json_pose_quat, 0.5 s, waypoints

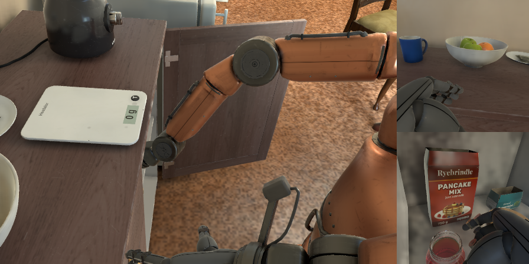R 677 -300 120, 54 40 -74, 59 -80 0, 49, tips 13 -3 104, 13 82 105, 5 36 62, -8 33 56. L 526 81 439, 28 -74 -62, -94 -34 -2, 81, tips 13 10 103, 18 -89 104, 3 -89 105, -11 -90 102. Camera 545 310 845, -13 -73 -67, -99 11 7
{"right": {"position": [0.677, -0.300, 0.120], "rotation": [0.115, -0.885, -0.291, -0.344], "gripper": 0.049, "thumb": [0.013, -0.003, 0.104], "index": [0.013, 0.082, 0.105], "middle": [0.005, 0.036, 0.062], "ring": [-0.008, 0.033, 0.056]}, "left": {"position": [0.526, 0.081, 0.439], "rotation": [0.244, 0.735, -0.518, 0.363], "gripper": 0.081, "thumb": [0.013, 0.010, 0.103], "index": [0.018, -0.089, 0.104], "middle": [0.003, -0.089, 0.105], "ring": [-0.011, -0.090, 0.102]}}

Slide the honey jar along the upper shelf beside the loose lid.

{"right": {"position": [0.694, -0.299, 0.111], "rotation": [0.114, -0.887, -0.292, -0.338]}}
